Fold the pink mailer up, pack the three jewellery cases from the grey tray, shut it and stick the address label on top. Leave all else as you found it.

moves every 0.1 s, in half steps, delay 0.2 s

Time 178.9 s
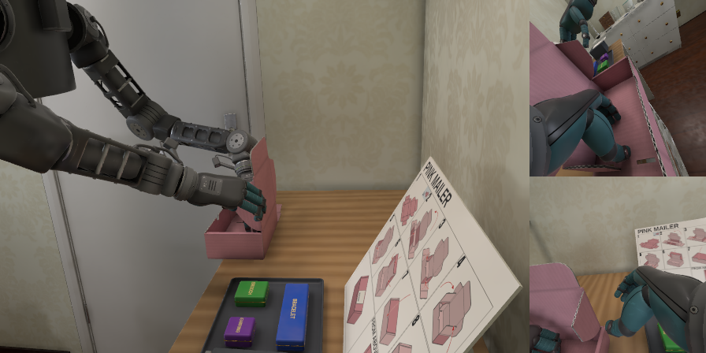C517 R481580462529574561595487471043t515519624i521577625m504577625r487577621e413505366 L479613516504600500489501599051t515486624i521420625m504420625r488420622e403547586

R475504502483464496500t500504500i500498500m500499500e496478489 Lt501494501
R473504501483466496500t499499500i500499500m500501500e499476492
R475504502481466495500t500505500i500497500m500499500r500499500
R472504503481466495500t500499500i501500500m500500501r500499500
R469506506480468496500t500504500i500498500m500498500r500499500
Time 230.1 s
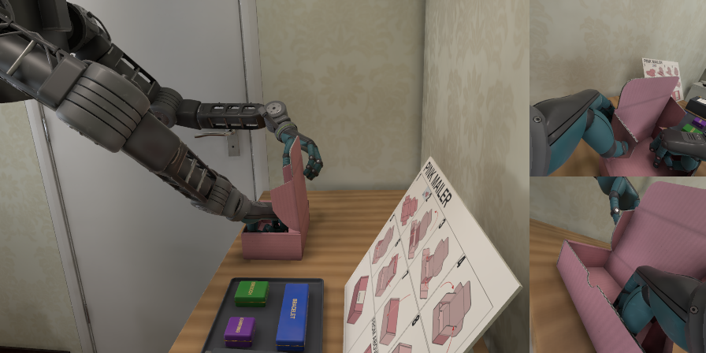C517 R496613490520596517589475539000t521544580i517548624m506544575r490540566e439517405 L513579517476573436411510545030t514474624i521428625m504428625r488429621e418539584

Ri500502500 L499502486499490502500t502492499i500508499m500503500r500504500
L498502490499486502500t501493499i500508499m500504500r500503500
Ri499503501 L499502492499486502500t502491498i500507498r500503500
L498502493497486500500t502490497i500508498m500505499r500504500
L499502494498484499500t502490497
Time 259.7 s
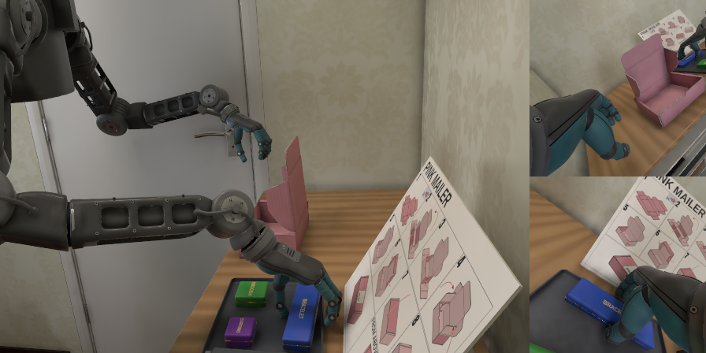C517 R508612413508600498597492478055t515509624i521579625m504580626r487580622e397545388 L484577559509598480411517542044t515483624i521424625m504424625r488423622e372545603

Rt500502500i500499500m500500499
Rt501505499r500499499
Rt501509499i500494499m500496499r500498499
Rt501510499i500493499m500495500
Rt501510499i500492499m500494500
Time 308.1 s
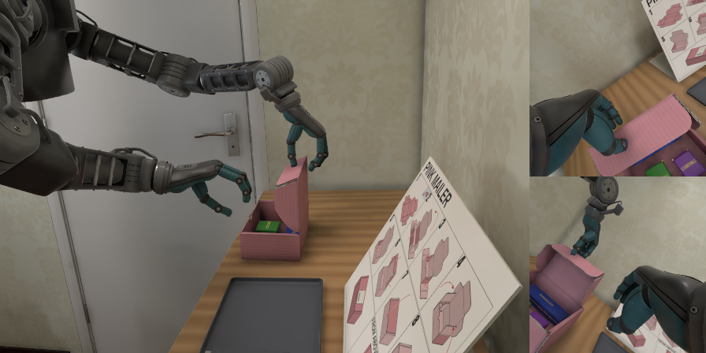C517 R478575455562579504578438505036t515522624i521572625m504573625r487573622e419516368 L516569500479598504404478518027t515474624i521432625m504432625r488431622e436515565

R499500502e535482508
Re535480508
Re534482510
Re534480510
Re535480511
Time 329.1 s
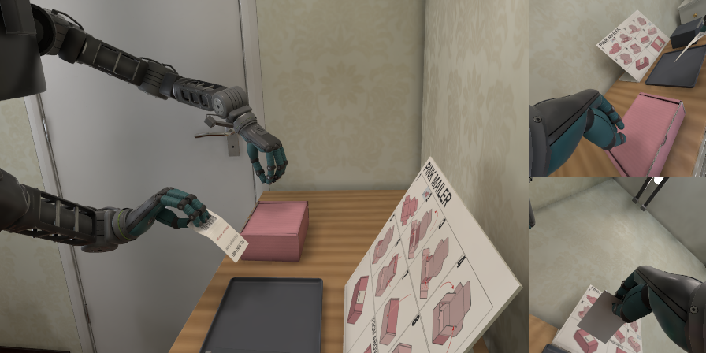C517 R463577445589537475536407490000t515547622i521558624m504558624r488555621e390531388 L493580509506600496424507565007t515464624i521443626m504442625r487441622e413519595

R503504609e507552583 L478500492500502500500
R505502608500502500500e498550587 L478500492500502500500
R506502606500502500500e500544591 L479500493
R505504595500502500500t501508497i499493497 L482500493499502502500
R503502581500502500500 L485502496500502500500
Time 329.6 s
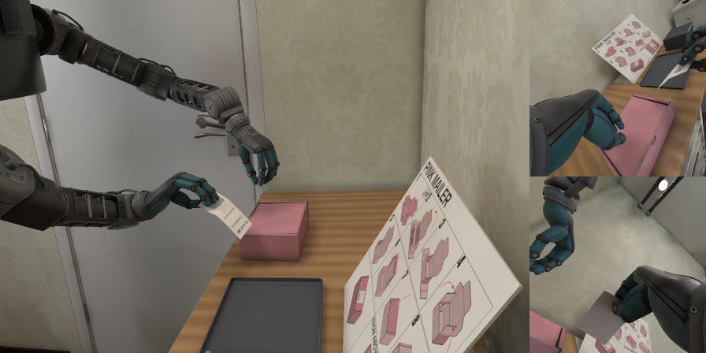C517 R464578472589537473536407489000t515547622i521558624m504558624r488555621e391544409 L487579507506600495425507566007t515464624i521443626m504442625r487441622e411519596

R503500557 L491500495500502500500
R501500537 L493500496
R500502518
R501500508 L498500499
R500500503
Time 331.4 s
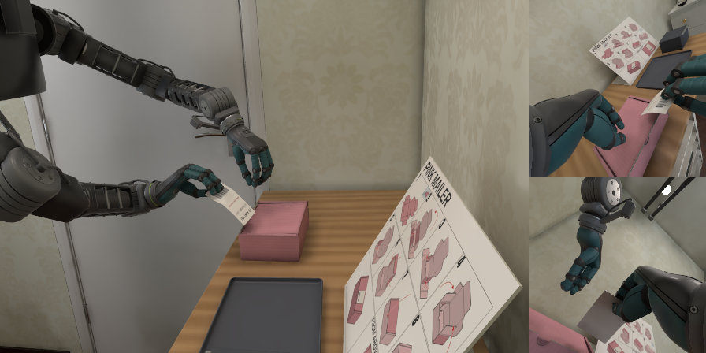C517 R466578487588537472536407489000t515547622i520557624m504558624r488555621e393547422 L486580507505600495426507567007t515464624i521443626m504442625r487441622e411520597

B549490529
B551489530
B545489526
Rt501507497m501496498 B531491518
B514496509
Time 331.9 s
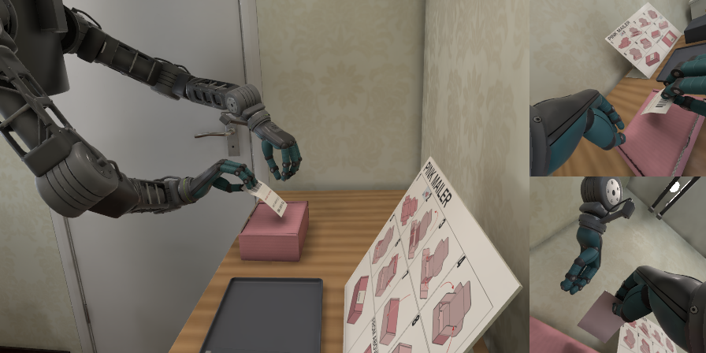C517 R489578494591537480536407492000t515547622i520557624m504558624r488555621e422547423 L507579516506600496420507560007t515464624i521443626m504442625r487441622e425520599

hold
hold
hold
hold
hold
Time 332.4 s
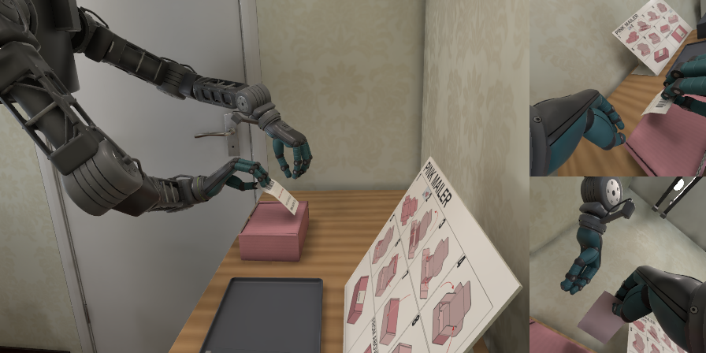C517 R492578495591537482536407493000t515546622i520557624m504558624r488555621e427547423 L510579517506600496419507558007t515464624i521443626m504442625r487441622e426520599

hold
R496522499
R493544499
R484556500500498497500
R482552503499498494500
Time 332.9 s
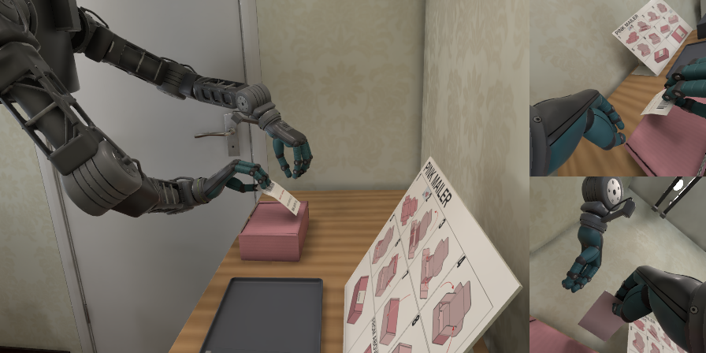C517 R492582495591537482536407493000t515546622i520557624m504558624r488555621e426548425 L510579517506600496419507558007t515464624i521443626m504442625r487441622e426520599

R482548503498500493500e465520530
R483542504498500493500
R486532501498500496500
R492518501500500497500
R496510502
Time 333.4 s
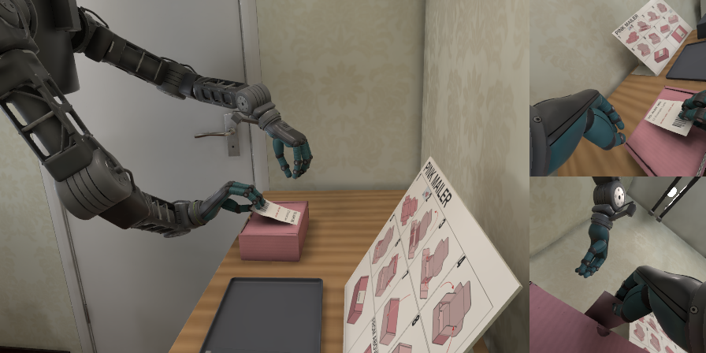C517 R488593495593532482531405494000t515546622i520557624m504557624r488555621e419552431 L510579517506600496419507558007t515464624i521443626m504442625r487441622e426520599

hold
hold
hold
hold
R500500500498500499500
hold
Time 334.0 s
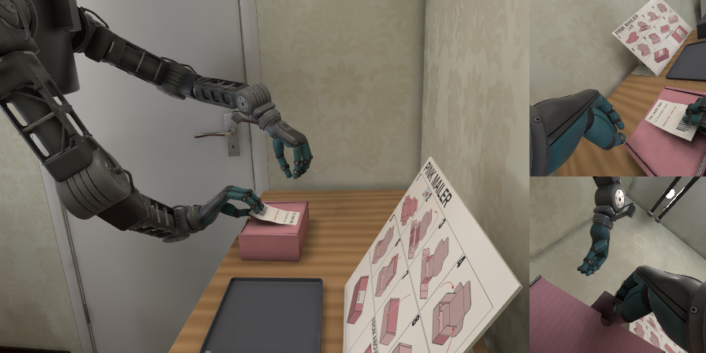C517 R487595496593532482531405494000t515546622i520557624m504558624r488555621e418552433 L510579517506600496419507558007t515464624i521443626m504442625r487441622e426520599

hold
hold
L499508479502490507500
L497516456506478515500
L496520439508474519500
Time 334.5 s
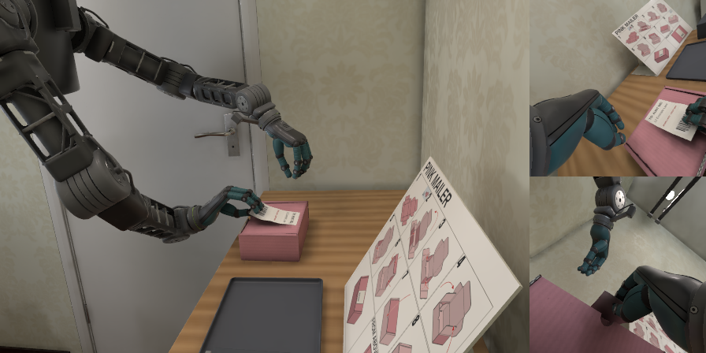C517 R487595496593531482530405494000t515546622i520557624m504558624r488555621e418552433 L510580516504600497418505557007t515464624i521443626m504442625r487441622e427520597

L496520442509474518500
L498520446509474518500
L496522445509472518500
L496522445508472519500
L496526448509474518500
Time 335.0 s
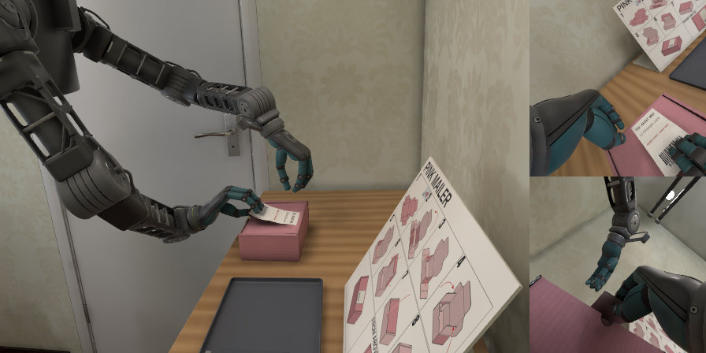C517 R487595496593531482530405494000t515546622i520557624m504558624r488555621e418552433 L509585502488599503407488536007t515464624i521443626m504442625r487441622e434524580

L497544456507480514500
L497562466505486509500
L498558483503492505500
L499536494
L500516500i500499500
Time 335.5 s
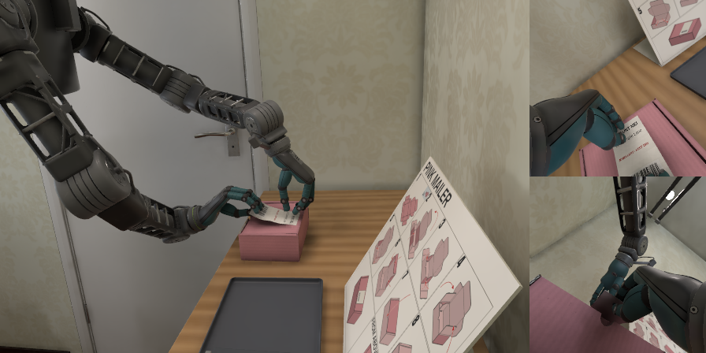C517 R487595495593531482530405494000t515546622i520557624m504558624r488555621e418552433 L507596492476597505405476519006t515464624i521443625m504442625r487441622e436526563

L496514502500500500500i500496501
R497500500 Li500494501m500498501
L493508502i501492502m500497502
L489498504498500496500i501491503m500496502e498500522
R500500500 L483488504497500487500i501491503m500496502
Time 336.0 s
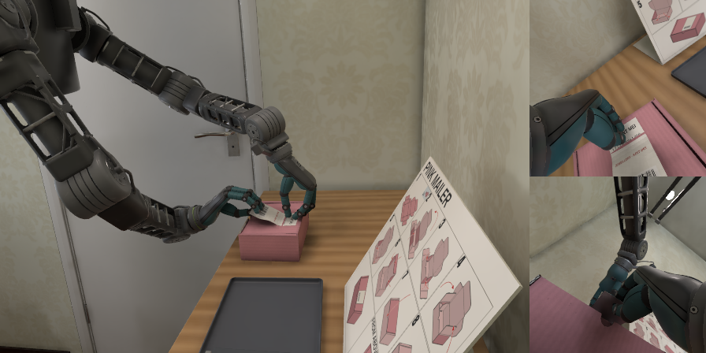C517 R487595495593531482530405494000t515546622i520557624m504558624r488555621e418552433 L508597492477597505405476519004t515464624i521447624m504444624r487441622e436527562

L478488508497500479500m500496501
L475492505494500472500i500499500m500499500
R503500500 L474502507494500472500i500503499m500501500
L476508504495500475500
L487508503497500485500i500503500
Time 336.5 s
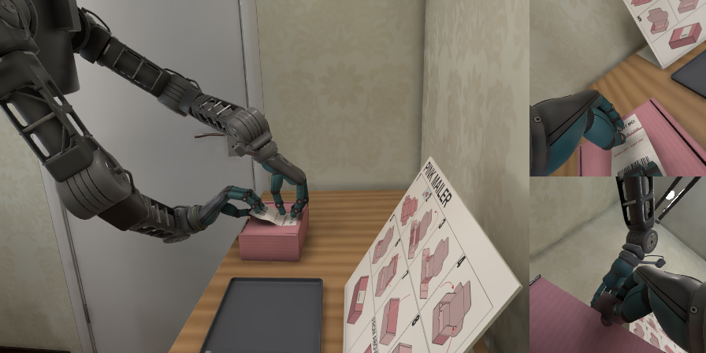C517 R487595496593531482530405494000t515546622i520557624m504558624r488555621e419552433 L504595493495600501402495519009t515464624i521439626m504440626r487441622e432530573

hold
hold
hold
L499504502t501502500
L499510502i500500499
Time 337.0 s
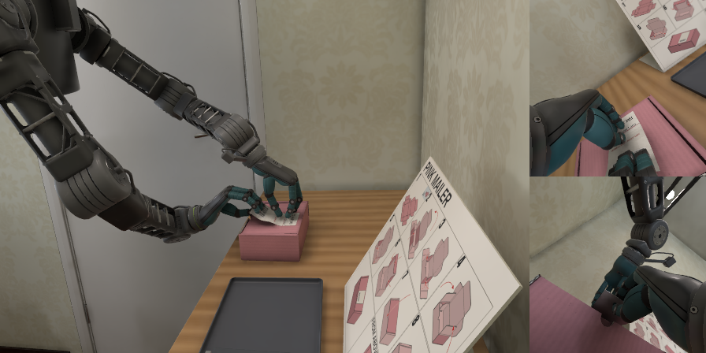C517 R488595495593531482530405494000t515546622i520557624m504558624r488555621e419552433 L502596493502600500402502519006t515463624i521442626m504441626r487441622e429532575

L500518500
L498524499
L497528500t500504501
L493534502m500501500
L492538504t500498500i499502500m500501500
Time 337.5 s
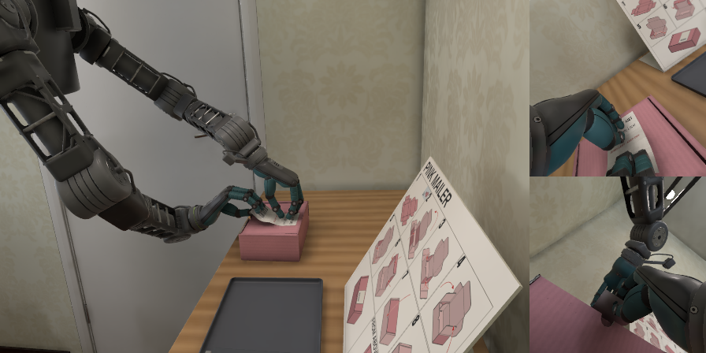C517 R488595495593531482530405494000t515546622i520557624m504558624r488555621e419552433 L503597493502600499402503519003t515461623i521443625m504443625r487441622e429532574

Lt501492498i499504499m500502500
Lt501496499i500501500m500500501r500506500
Lt501498500
hold
R498500499t502506498i501494498m499497499 L488538505t501499500
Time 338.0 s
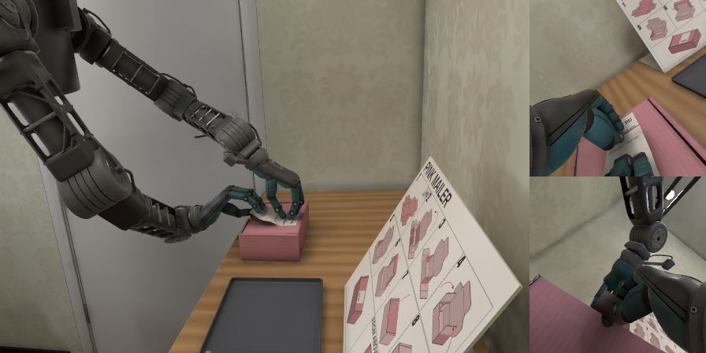C517 R488595496593531482530405494000t515546622i520557624m504558624r488555621e419552433 L504598492503600499402503520000t514460623i521445624m504446624r487445622e429533574

Rt502505499 L488540505i500499500
R498498499t501503499i500496499m500498499 L488542505
Rt500501500i499499500m501499500
R498498499t500500499i499500500m501500500r500501500
Rt500497500i499502500m500502500r500503500 Lm500499501
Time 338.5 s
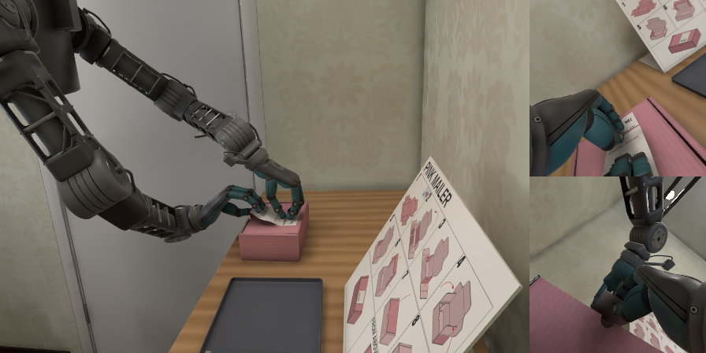C517 R488594496593531482530405494000t515546622i521558624m504558624r488555621e419552433 L504598492503600499402503520000t514460622i521446623m504446624r487447622e429533574

R496498499t500496500i500503500m500504500r500504500
R493500499t500497500
R490500500i500500499m500500499
R487502500i500497500m500498500
R487500500i500497500m500498500
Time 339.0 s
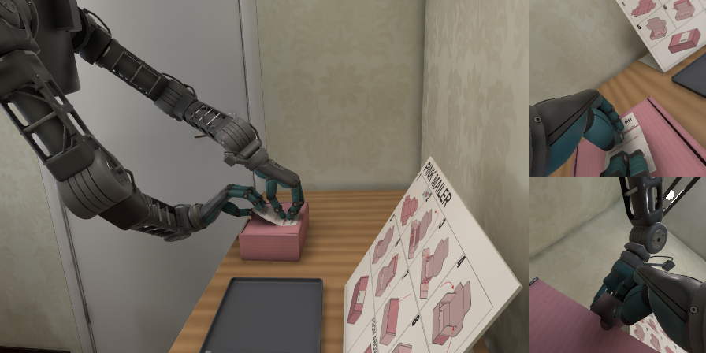C517 R488594496593531482530405494004t515541622i520560624m504562624r488559621e419552432 L504598492503600499402503520000t514460622i521445623m504446624r487447622e429533574

R486500501
R486500501
R486500501t500504499
Rt500505498
Rt500506498
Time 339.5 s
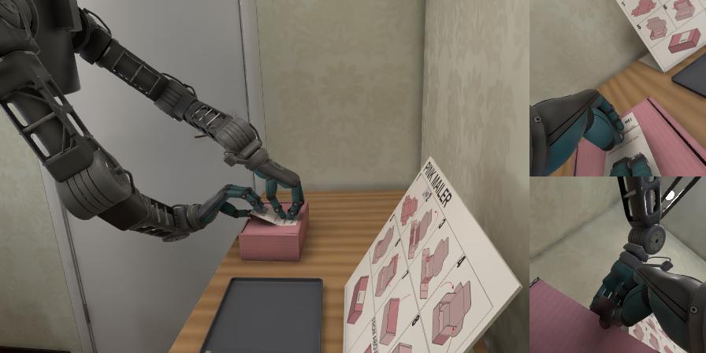C517 R487594496593531482530405494005t515538623i520557624m504560624r488559621e418553432 L504598492503600499402503520000t514460622i521446623m504446624r487447622e429533574

Rt500506498
Rt500506497
Rt500506497
Rt500506497
R489500501
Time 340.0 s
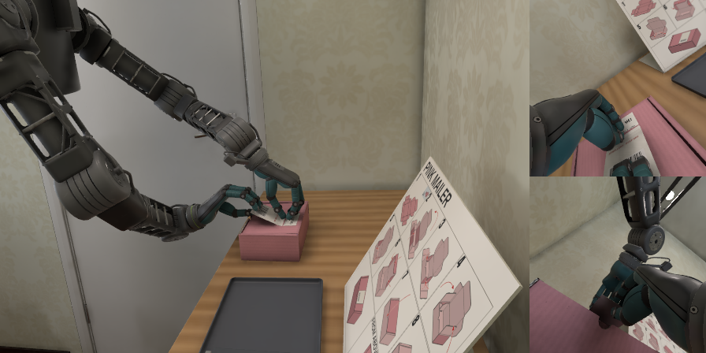C517 R486594496593531482530405494002t515541622i520557624m504560624r488559621e418553432 L504598492503600499402503520000t514460622i521446623m504446624r487447622e429533574

R486500501t500506498
R485500503
R482500503
Rt499506498
hold
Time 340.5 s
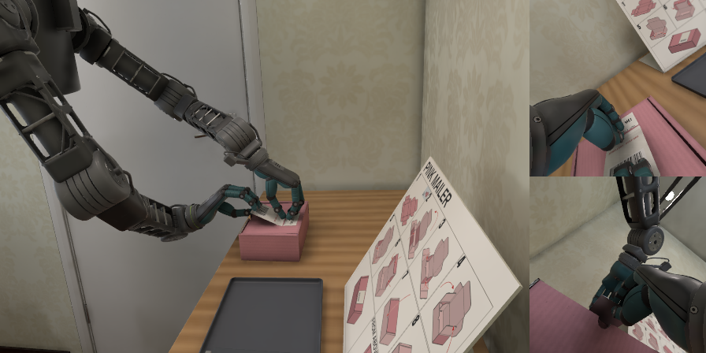C517 R486594496593531481530405494002t515541622i520557624m504560624r488559621e418553432 L504598492503600499402503520000t514460622i521446623m504446624r487447622e429533574

Rt499506497
hold
Rt500505497
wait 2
R489502501
R486502501e487506500
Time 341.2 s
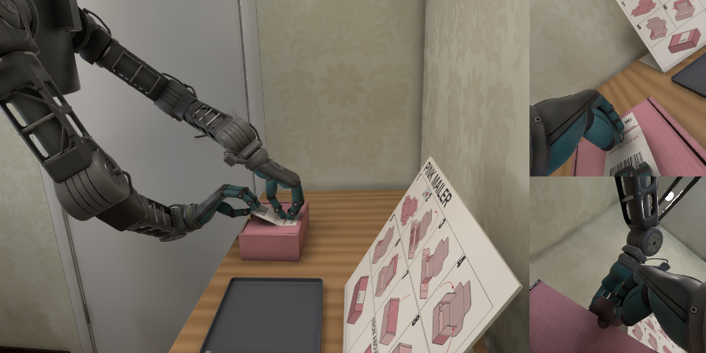C517 R485594496593531481530405494000t514544621i520558624m504560624r488559621e418553432 L504598492503600499402503520000t514460622i521446623m504446624r487447622e429533574

R485500503t500503499e483508499
R483500502e483508499
hold
hold
hold
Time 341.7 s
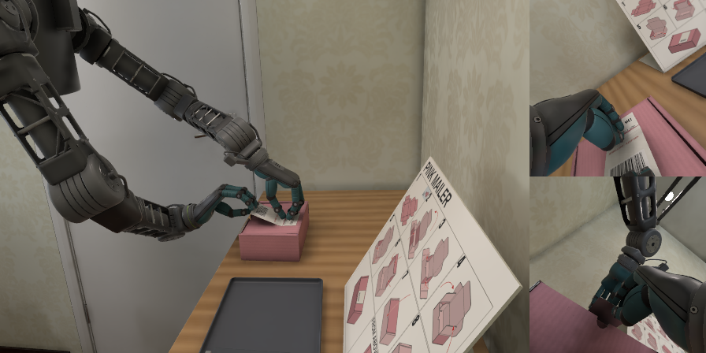C517 R484594496593531481530405494002t515542622i520558624m504560624r488559621e415554432 L504598492503600499402503520000t514460622i521446623m504446624r487447622e429533574

R487502503
R485502503
R482500503t501504499
R482500503t501503499
Rt500492502i500502500m500501500r500502500
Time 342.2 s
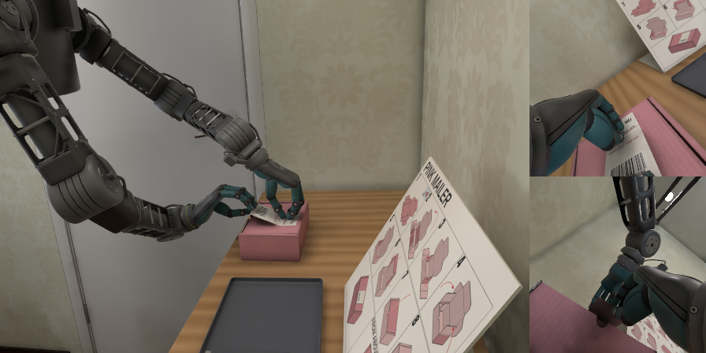C517 R482593497593531482530405494000t515545621i520558624m504560624r488559621e414554432 L504598492503600499402503520000t514460622i521445623m504446624r487447622e429533574

Rt500489503i500503501m500502501r500503501
Rt500489503i501503501
Rt500493502i501503501
Rt500496501m500501500
hold
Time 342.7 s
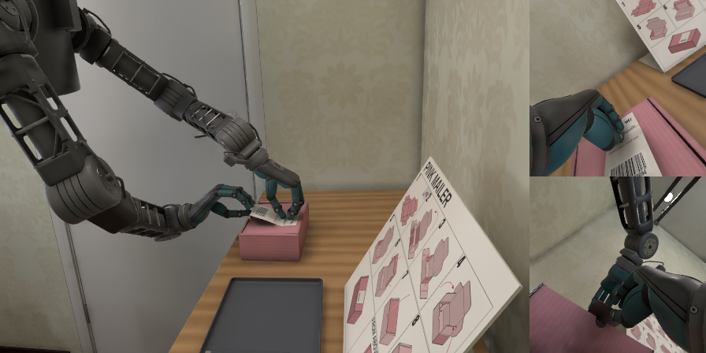C517 R481594497593531482530405494012t515534624i521561625m504561625r488562622e414554432 L504598492503600499402503520000t514460622i521445623m504446624r487447622e429533574

hold
Rt500499500
R494502498
R493504496
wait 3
R466492482502498507500t500497500i500503500m500503500r500503500 L484532510
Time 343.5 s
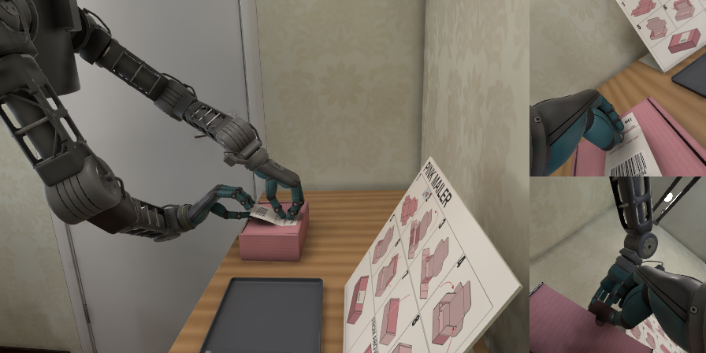C517 R481594497593531482530405494015t515532624i521562626m504562625r488562622e414554431 L504598492503600499402503520000t514460622i521445623m504446624r487447622e429533574

R441482462501496514500t500494500i500505500m500505500r500506500e464508421 L480520512503500505500
R439478429502492523500 L478508511
R459474412504490527500t501495500i500505500m500505500r500505500 L481498510t501500500i500502500m500499500r500494500
R473472397506488528500t501496500i500504500m500504500r500503500 L485486506503498503500t500499500i500503500
R476472394503488528500t500496500i500505500m500505500r500504500 L487478503t500497500i500503500
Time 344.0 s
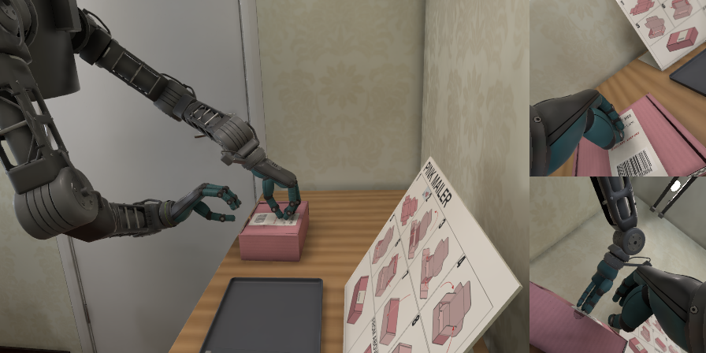C517 R471590485589544487544410494026t515526624i521567626m504567625r488568622e408553410 L501598494501600500402501520000t516458622i521444624m504445624r487446622e428533576

R476474394503490528500t500496500r500504500 L481480505t499506502i500497501m500497501
R478476404504490527500e488426386 L476488507
R486486442503494515500m500501500e496450432 L480496502
R495496481501498506500 L493500502t500503501
hold
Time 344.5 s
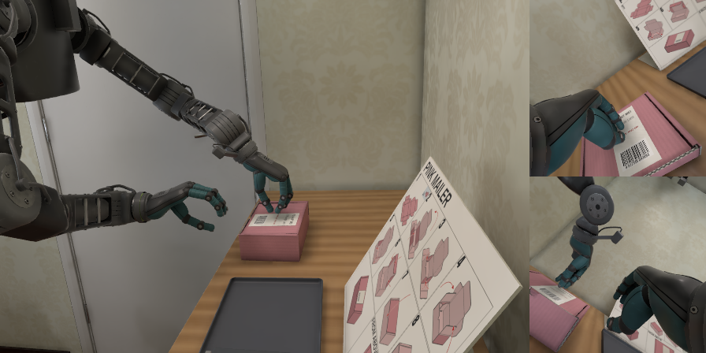C517 R465585461577564496564423497036t515521624i521572626m504572625r488573622e405538380 L496593495500600501402500519006t515463624i521443625m504442625r487441622e427533579

hold
hold
R503500497 L487494500498500499500
R504500495 L476490501497502497500
L474506500
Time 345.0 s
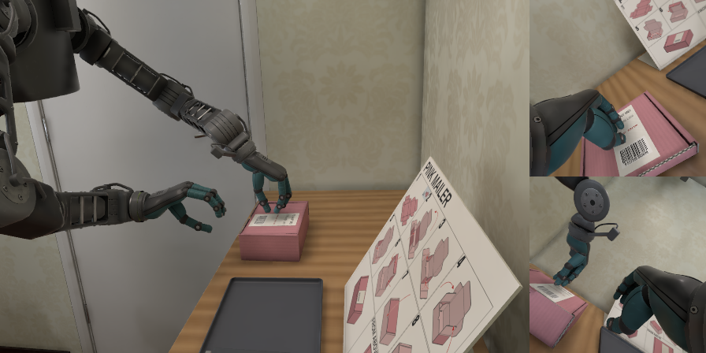C517 R465585461577564496564423497036t515521624i521572626m504572625r488573622e405538380 L494593495501600500402501519007t515465625i521442625m504442625r487441622e427533580

L483526502
L490532502
L496524502
L500514500
hold
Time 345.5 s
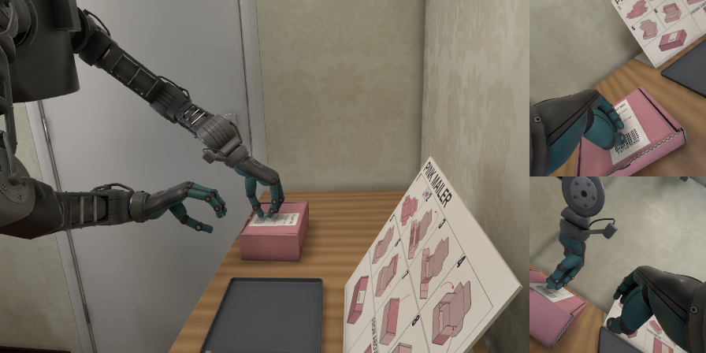C517 R465585461577564496564423497036t515521624i521572626m504572625r488573622e405538380 L491597495501600500402501520007t515465625i521442625m504442625r487441622e424535581

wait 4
Lt501499499
R504500501
hold
hold
Lt500500501
Li500499501
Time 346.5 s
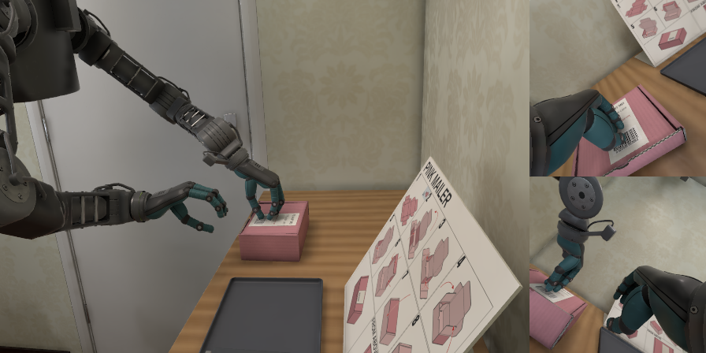C517 R466585461577564496564423497036t515521624i521572626m504572625r488573622e405538380 L491598495501600499402501520007t515464624i521443625m504442625r487441622e424535581

hold
L499506502
L500510500t500501500
R500500500
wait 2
Li500497501
Le473528488
Le453548479
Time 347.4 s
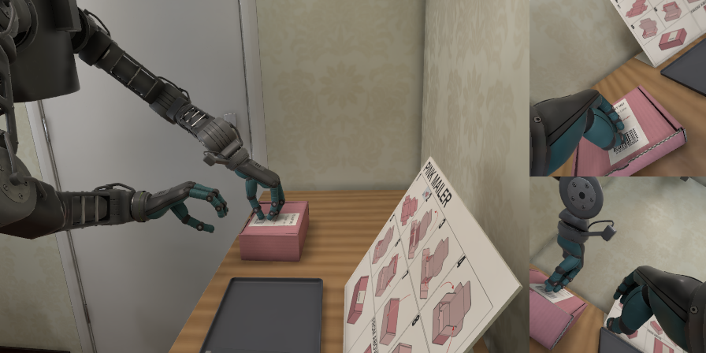C517 R466585461577564496564423497036t515521624i521572626m504572625r488573622e405538380 L492598495501600499402502520007t515465624i521444625m504442625r487441622e424535581

Le442556470
L497510503e443552466
Lt501499500i501496501e439548460
Le440544456
L497512503e441540449
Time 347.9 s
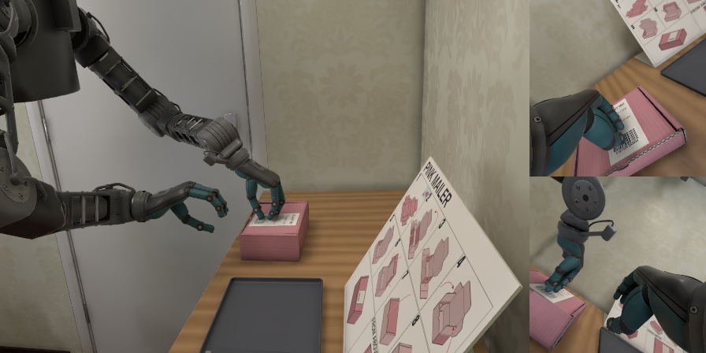C517 R466585461577564496564423497036t515521624i521572626m504572625r488573622e405538380 L492598495501600499402502520007t515465624i521443625m504442625r487441622e411547574

L497512503503498500500e442538444
Le446530445
Li500496500
R500498500502500501500 L499512504
hold
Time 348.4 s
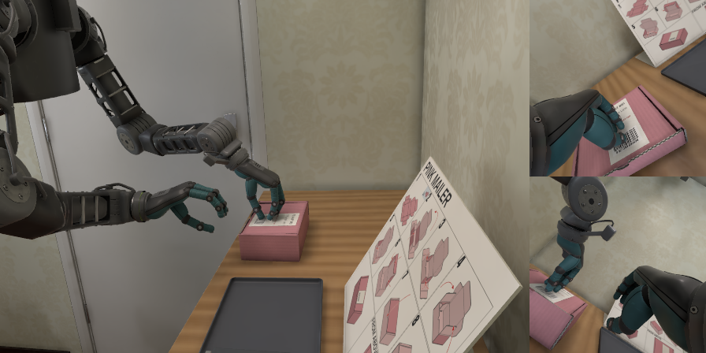C517 R466585461577564495564423497036t515521624i521572626m504572625r488573622e405538380 L491597495502600499402502519007t515464624i521442625m504442625r487441622e399555562

Li500498501
L497512503
Rt500499500i500502500m500501500r500501500 L496500507t499501499i500497501m500499500r500499500
L493470521501502498500t499501499e509492536
Rt500497500i500503500m500503500r500502500 L493442540501508496500t499507500i499492500m500494500r500494500e510488563
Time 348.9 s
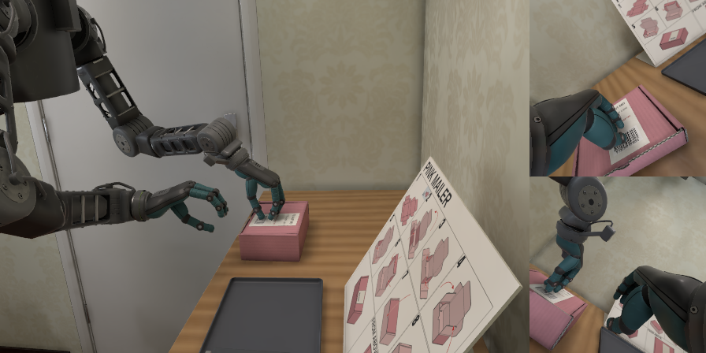C517 R466584461576564496564423496036t515521624i521572626m504573625r488573622e405538380 L491597495502600499402502520008t516464624i521440626m504442625r487441622e399555562

Rm500502500 L497434567499514492500i500496499e498484584
Rt500497500i500502500m500503500r500503500 L491448586496520492500t500510500i500493499m500490500r500490500
L489458598496522492500t500507500i500496500
Rt500498500i500502500m500502500r500502500 L492464597498522490500t500509500i500493500m500491500r500492500
L494468586498520490500r500495500
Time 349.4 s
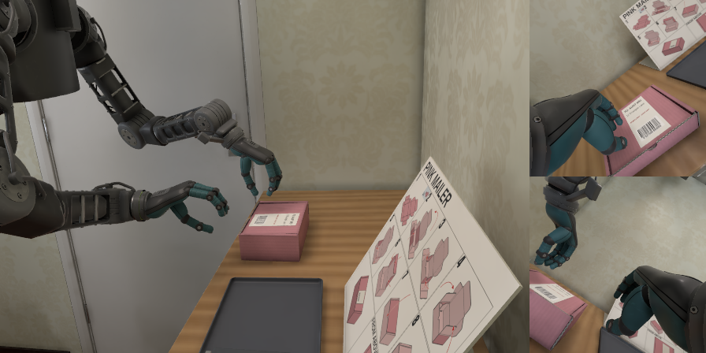C517 R466584461576564496564423496043t515518624i521576626m504576625r487577622e405537380 L489584512507600497405508532027t515474624i521431625m504432625r487431622e397551583

Rm500501500r500501500 L494474567498516493500t500505500i500495500m500495500r500495500
Rt500499500 L495482547498512496500
L497490529i500499500
L499496514500504500500
L501498506
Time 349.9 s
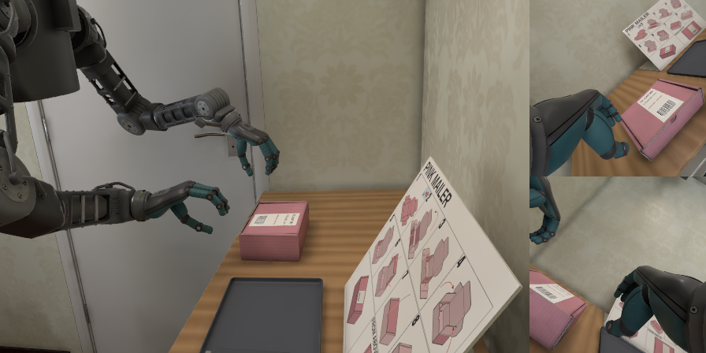C517 R466584461576564496564423496046t515516624i521577626m504577625r487578622e405537380 L488579528513599495411514543040t515481624i521425625m504425625r487425622e392544599

hold
hold
hold
hold
hold
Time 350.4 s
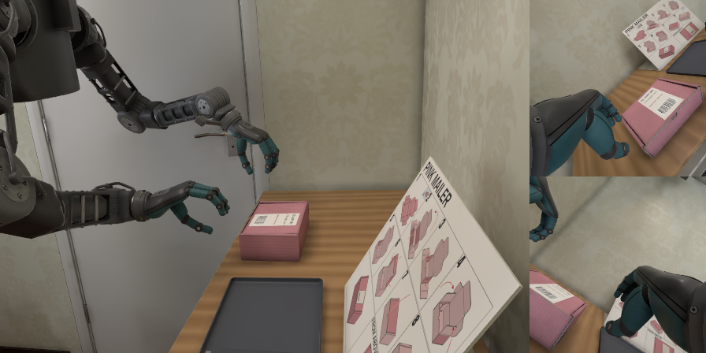C517 R466584461576564496564423496046t515516624i521577626m504578625r487578622e405538380 L488578529512599495411513544040t515481624i521425625m504425625r487425622e392543600

hold
hold
hold
hold
hold
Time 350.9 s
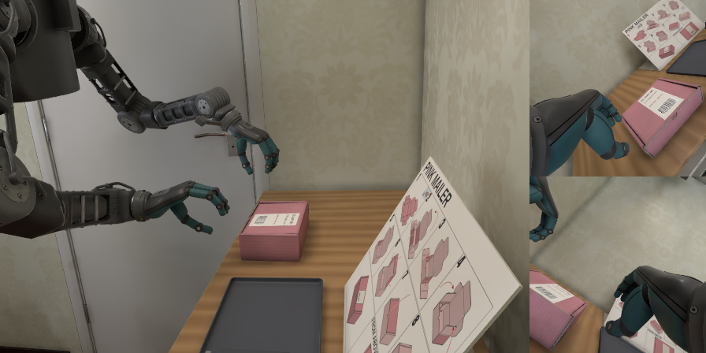C517 R466584461576564496564423496046t515516624i521577626m504578625r487578622e405538380 L488578529512599495411513544040t515481624i521425625m504425625r487425622e392543600

done
